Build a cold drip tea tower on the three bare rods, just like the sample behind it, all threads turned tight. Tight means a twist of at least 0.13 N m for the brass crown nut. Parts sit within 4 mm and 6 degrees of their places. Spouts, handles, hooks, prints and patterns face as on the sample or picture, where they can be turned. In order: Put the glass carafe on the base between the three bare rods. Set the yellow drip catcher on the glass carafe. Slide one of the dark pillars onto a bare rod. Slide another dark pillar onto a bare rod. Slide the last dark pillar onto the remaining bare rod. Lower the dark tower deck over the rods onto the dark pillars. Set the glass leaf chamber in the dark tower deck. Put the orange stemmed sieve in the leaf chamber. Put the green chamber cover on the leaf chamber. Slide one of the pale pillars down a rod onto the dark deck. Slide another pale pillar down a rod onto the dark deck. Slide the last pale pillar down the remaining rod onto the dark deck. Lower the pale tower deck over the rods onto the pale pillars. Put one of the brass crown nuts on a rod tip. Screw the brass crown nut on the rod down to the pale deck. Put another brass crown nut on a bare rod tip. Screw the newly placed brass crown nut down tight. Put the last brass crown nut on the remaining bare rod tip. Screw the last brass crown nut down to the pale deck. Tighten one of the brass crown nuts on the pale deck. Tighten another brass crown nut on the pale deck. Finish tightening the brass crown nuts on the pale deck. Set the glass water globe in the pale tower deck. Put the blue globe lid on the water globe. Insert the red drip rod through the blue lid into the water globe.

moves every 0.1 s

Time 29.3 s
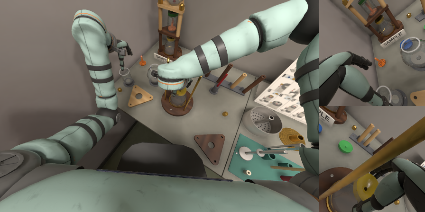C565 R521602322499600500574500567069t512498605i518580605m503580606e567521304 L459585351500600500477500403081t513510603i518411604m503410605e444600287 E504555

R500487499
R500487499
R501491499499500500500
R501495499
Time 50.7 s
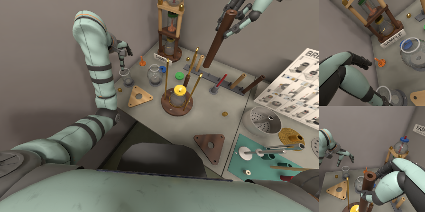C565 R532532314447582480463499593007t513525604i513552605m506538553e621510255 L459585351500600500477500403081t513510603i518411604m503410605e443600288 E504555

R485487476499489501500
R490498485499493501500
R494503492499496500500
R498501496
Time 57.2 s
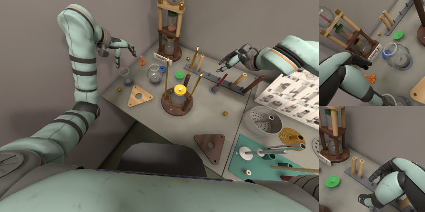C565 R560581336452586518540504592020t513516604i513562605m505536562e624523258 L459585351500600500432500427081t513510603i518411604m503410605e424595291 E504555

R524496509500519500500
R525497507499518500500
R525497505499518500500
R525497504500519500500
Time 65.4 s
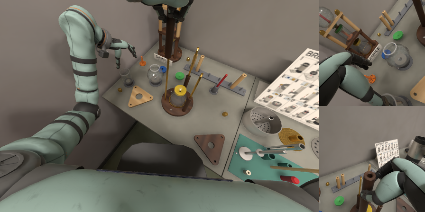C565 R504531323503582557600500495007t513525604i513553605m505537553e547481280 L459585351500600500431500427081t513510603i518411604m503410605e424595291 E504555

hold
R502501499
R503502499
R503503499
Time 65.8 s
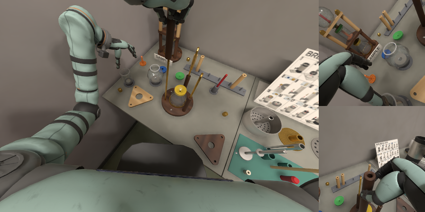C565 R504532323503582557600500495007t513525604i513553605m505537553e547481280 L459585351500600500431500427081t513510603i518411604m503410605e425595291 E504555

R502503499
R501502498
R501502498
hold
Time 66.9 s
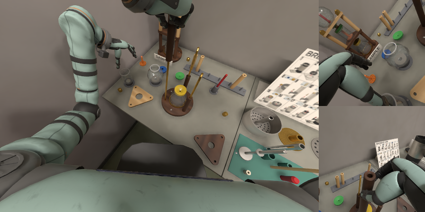C565 R505534322503582557600500495007t513525604i513553605m505537553e548482281 L459585351500600500431500427081t513510603i518411604m503410605e424595291 E504555

hold
hold
R500503499
R499510500
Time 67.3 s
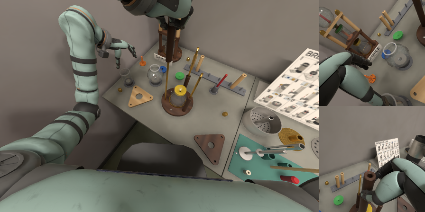C565 R505535322503582557600500495007t513525604i513553605m505537553e548483282 L459585351500600500431500427081t513510603i518411604m503410605e424595291 E504555

R499520500
R501528499
R501534499
R501537499
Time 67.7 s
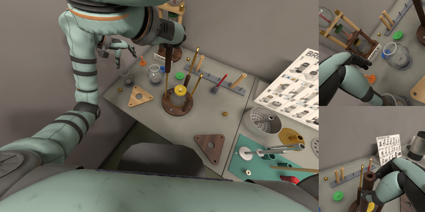C565 R504547323503582557600499495007t513525604i513553605m505537553e546489288 L459585351500600500431500427081t513510603i518411604m503410605e424595291 E504555

R501538498500500500500
R501538498
R501538499
R501539498500500500500
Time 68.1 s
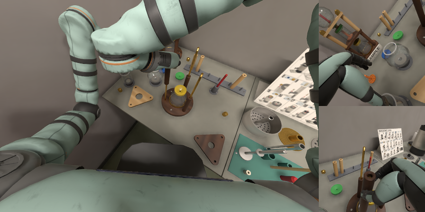C565 R504568323504582557600499495007t513525604i513553605m505537553e544500295 L459585351500600500431500427081t513510603i518411604m503410605e424595291 E504555

R501539499
R501538499
R501538499
R501538498
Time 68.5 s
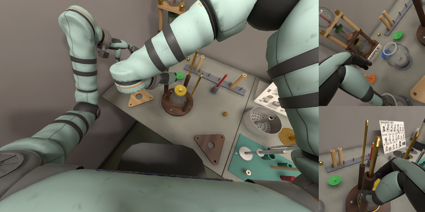C565 R504583323504582557600499494007t513525604i513553605m505537553e540513300 L459585351500600500431500427081t513510603i518411604m503410605e424595291 E504555

R501537499
R501534499
R501526499
R501517499
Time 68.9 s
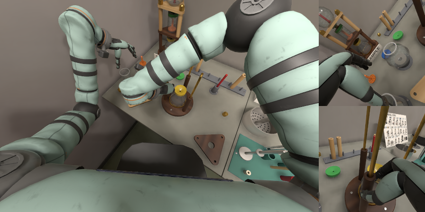C565 R504599323504582557600499495007t513525604i513553605m505537553e538524303 L459585351500600500431500427081t513510603i518411604m503410605e424595291 E504555

R501510499
R501507498
hold
hold
hold
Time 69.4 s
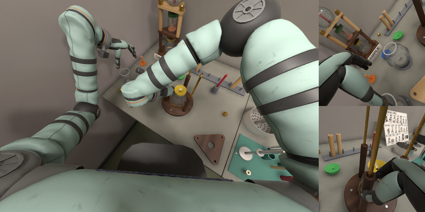C565 R504603323504582557600499495007t513525604i513553605m505537553e537527303 L459585351500600500431500427081t513510603i518411604m503410605e424595291 E504555

Rt501511497i502490497m500500499
Rt500504499i500497499m500500499
Rt500499500i500501500m500500501
Rt500499500i500501500m500500501
Rt500498500i500501500
Rt500498500i500502500
Rt500494500i500506500m500500501
Rt500494500i500507500m500498503
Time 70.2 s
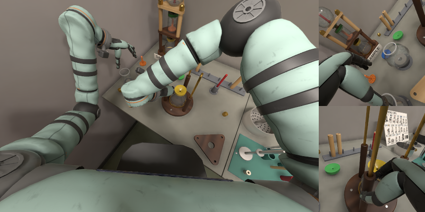C565 R504603323504582557600499495013t513521604i513557605m505537554e537527303 L459585351500600500431500427081t513510603i518411604m503410605e424595291 E504555

Rm500499506
Rm500499506
Rm500500505
R501493495m500501503
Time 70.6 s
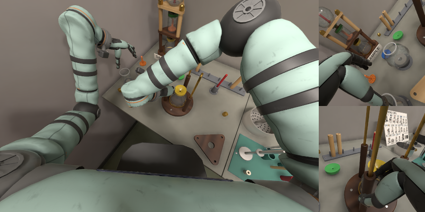C565 R504603323504582557600499495019t513517604i513562605m505536560e537527303 L459585351500600500431500427081t513510603i518411604m503410605e424595291 E504555

R500487491m500501502e503495500
R500482487
R500480486
R500482488
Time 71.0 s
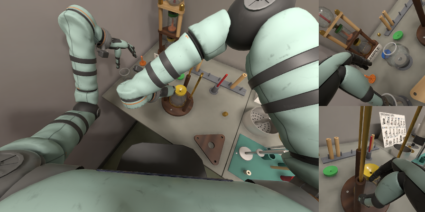C565 R504596318503582557600499495020t513517604i513562605m505537562e538522302 L459585351500600500431500427081t513510603i518411604m503410605e424595291 E504555

R500487490
R501492494
R501497498
hold
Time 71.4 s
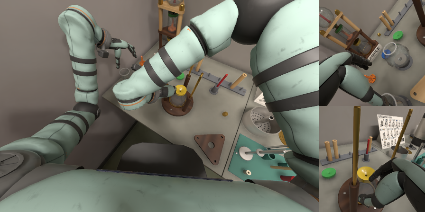C565 R504592315504582557600499495020t513517604i513562605m505537562e537520302 L459585351500600500431500427081t513510603i518411604m503410605e424595291 E504555

hold
hold
Re494492496
Re489483492
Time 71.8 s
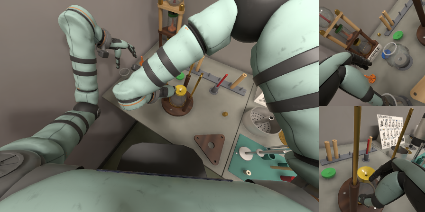C565 R504593315504582557600499495020t513517604i513562605m505537562e536518301 L459585351500600500431500427081t513510603i518411604m503410605e424595291 E504555

Re488479489
Re486481488
R501498499e489488491
Re496494496
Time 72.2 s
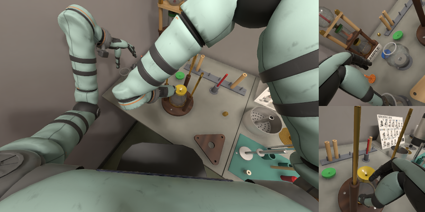C565 R504592315504582557600499495020t513517604i513562605m505537562e531510296 L459585351500600500431500427081t513510603i518411604m503410605e424595291 E504555

hold
hold
hold
R505493493499504500500t500496500i500504500
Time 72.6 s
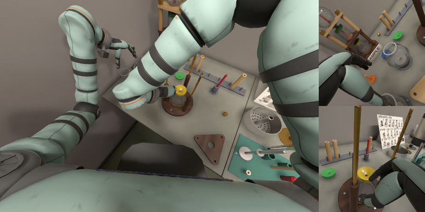C565 R504592315504582557600499494020t513516604i513562605m505537562e531509296 L459585351500600500431500427081t513510603i518411604m503410605e425595291 E504555

R511487487497509500500t500494500i500506500
R516484483495514500500
R520484480493517500500
R523485479493517500500
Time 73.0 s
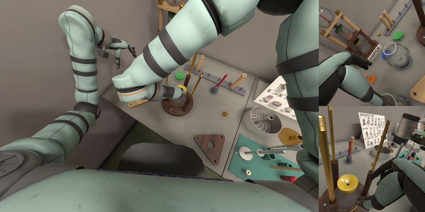C565 R512586307515586548596498473029t513511604i513568605m505537562e537506296 L459585351500600500431500427081t513510603i518411604m503410605e425595291 E504555

R525487479493517501500
R528489479492518501500
R531490479493518502500
R536490479493518502500
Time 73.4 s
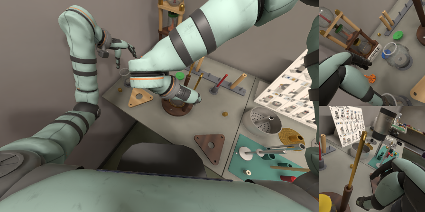C565 R525581298524591533586497449029t513511604i513568605m505537562e551505298 L459585351500600500431500427081t513510603i518411604m503410605e425595291 E504555

R539489480493518502500e550503501
R540489481494518503500
R540491481494518504500
R538494481495518504500
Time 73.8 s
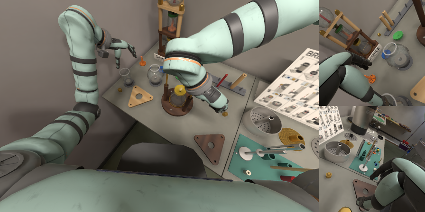C565 R540578291525595520572496430029t513511604i513568605m505537562e574506296 L459585351500600500431500427081t513510603i518411604m503410605e424595291 E504555

R534496482496519504500
R528499483496519504500
R523503483497518504500
R518508484499518504500
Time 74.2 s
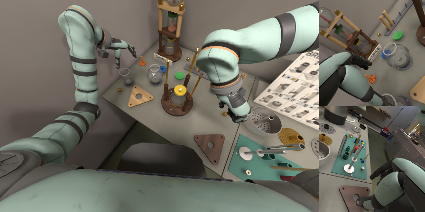C565 R553578283522597508550496413029t513511604i513568605m505537562e594510289 L459585351500600500431500427081t513510603i518411604m503410605e424595291 E504555

R513512484499518504500
R509518484500518504500
R506526485501518503500
R503536486501517503500
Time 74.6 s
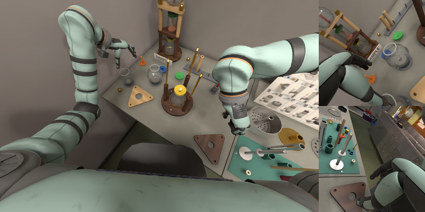C565 R557589276517598502520498402029t513511604i513568605m505537562e606519284 L459585351500600500431500427081t513510603i518411604m503410605e424595291 E504555

R501545487501515503500
R500550490501511503500
R500550493501507502500
R500544496501505501500
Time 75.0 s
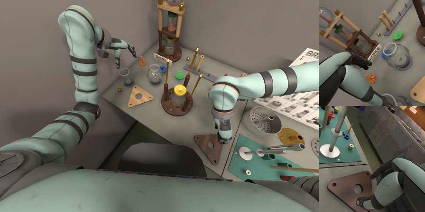C565 R557609272515599500506499400029t513511604i513568605m505537562e610534284 L459585351500600500431500427081t513510603i518411604m503410605e424595291 E504555

R499537497
R499527498
R500517499
R500508499
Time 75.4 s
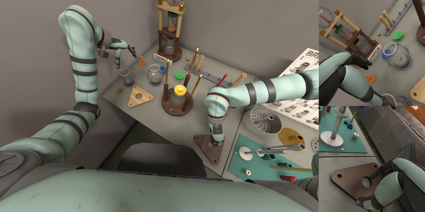C565 R557623272514599500504500400029t513511604i513568605m505537562e608543286 L459585351500600500431500427081t513510603i518411604m503410605e424595291 E504555

hold
hold
hold
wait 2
R498498500
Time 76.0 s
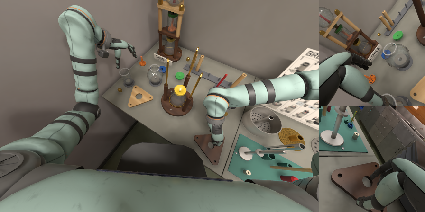C565 R557623272514599501504500400029t513511604i513568605m505537562e608544286 L459585351500600500431500427081t513510603i518411604m503410605e424595291 E504555

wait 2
R500499499
hold
R500500499
R500504499
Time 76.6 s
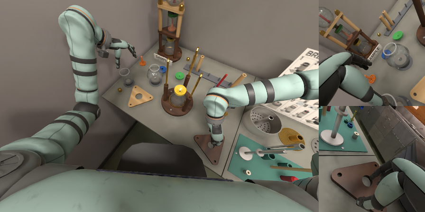C565 R557623272514599501504500400029t513511604i513568605m505537562e608544287 L459585351500600500431500427081t513510603i518411604m503410605e424595291 E504555

R500508498500501500500e498504502
R500510498e497505503
R499511499
R499509499
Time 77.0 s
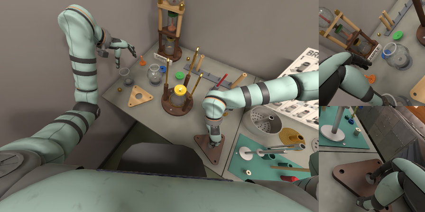C565 R557627272514599500503500400029t513511604i513568605m505537562e607546287 L459585351500600500431500427081t513510603i518411604m503410605e424595291 E504555

R500506499
hold
hold
R500499499
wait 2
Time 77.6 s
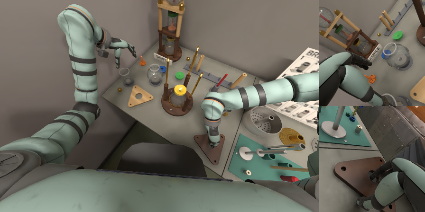C565 R557630272514599500503500400029t513511604i513568605m505537562e607548287 L459585351500600500431500427081t513510603i518411604m503410605e424595291 E504555

hold
Rt500506500i500495500
R499499499
Ri500495500
R499498500t500504500i500495500
Rt500504500i500495500
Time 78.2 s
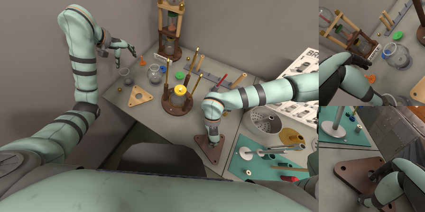C565 R557630272514599500503500400021t513516604i513563605m505537562e607548288 L459585351500600500431500427081t513510603i518411604m503410605e424595291 E504555

R500499499i500495500
Rt500502500i500497500
Rt501510498i501490498m500500499
Rt501517496i502483496m500500497
Rt502520494i503481494
R500495499t502521495i503480494m500500497
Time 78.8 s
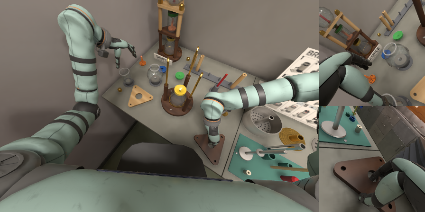C565 R557630272514599500503500400017t513518604i513559605m505537560e607548288 L459585351500600500431500427081t513510603i518411604m503410605e424595291 E504555

R500487499m500500497
R499477499i502480494
R499469499m500500497
R499461501
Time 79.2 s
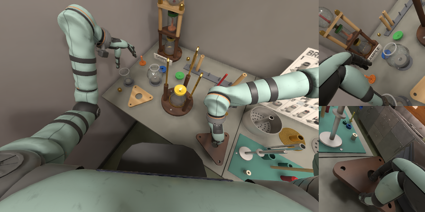C565 R557619272514599501503500400016t513519604i513559605m505537556e608542286 L459585351500600500431500427081t513510603i518411604m503410605e424595291 E504555

R499453503500499500500
R498449504t502520494m500500498
R497449506499499500500
R496449509499498500500
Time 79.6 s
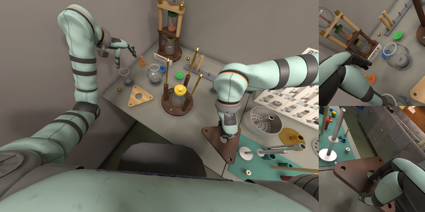C565 R556597275513599501505500400016t513519604i513560605m505537554e610528283 L459585351500600500431500427081t513510603i518411604m503410605e424595291 E504555

R495450512499497500500m500501498
R493451516499497500500
R491453521500496499500e486473503
R489456525500495499500e482473506
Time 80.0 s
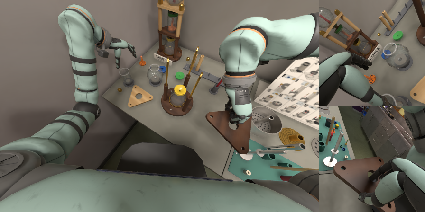C565 R553576283514599502511500401017t513519604i513560605m505538552e607516281 L459585351500600500431500427081t513510603i518411604m503410605e424595291 E504555

R487458527500493500500e478475508
R485459529500492500500
R484459528500492499500
R480462528500491500500
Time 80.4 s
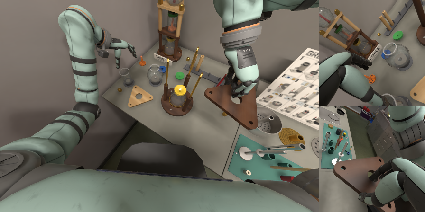C565 R546558296513599503523500403017t513519604i513560605m505538552e597505285 L459585351500600500431500427081t513510603i518411604m503410605e424595291 E504555

R475468530500490500500
R471477532501491499500
R467487535501491500500
R466494537501492500500
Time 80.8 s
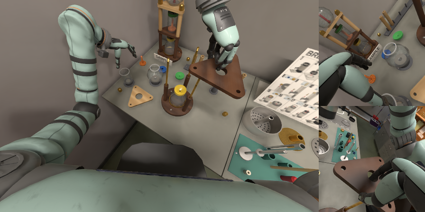C565 R534550309513599504535499406017t513519604i513560605m505538552e578497290 L459585351500600500431500427081t513510603i518411604m503410605e424595291 E504555

R467498538501493500500
R470502536501494500500
R474505532501495500500
R481507524502496500500
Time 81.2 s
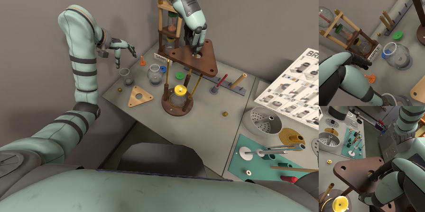C565 R520551326513599505543499410017t513519604i513560605m505538552e554497294 L459585351500600500431500427081t513510603i518411604m503410605e424595290 E504555

R489509514502497500500
R496508506
R500504501
hold
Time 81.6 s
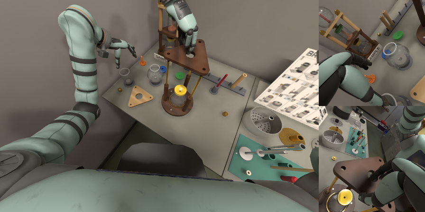C565 R517554329513599506545500411017t513519604i513560605m505538552e548500295 L459585350500600500431500427081t513510603i518411604m503410605e424595290 E504555

hold
hold
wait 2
R502500498
R503500497
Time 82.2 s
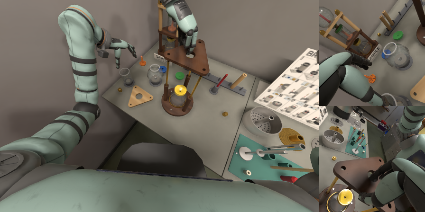C565 R517554329512599507545500411017t513519604i513560605m505538552e549500295 L459585351500600500431500427081t513510603i518411604m503410605e424595291 E504555

R502499497
hold
hold
R501500499498500500500
R500501499497501500500
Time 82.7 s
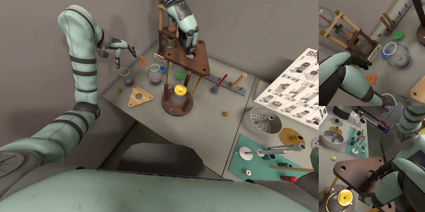C565 R518555329512599505545499411017t513519604i513560605m505538552e549500296 L459585351500600500431500427081t513510603i518411604m503410605e424595291 E504555

R500502498
R501503498
R502504498
R502503498
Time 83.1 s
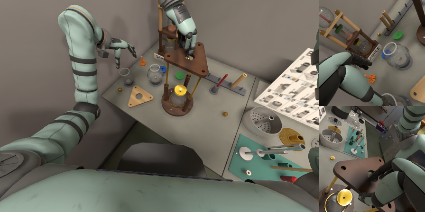C565 R517557329513599504544498410017t513519604i513560605m505538552e549502296 L459585351500600500431500427081t513510603i518411604m503410605e424595290 E504555

hold
hold
hold
R501505498
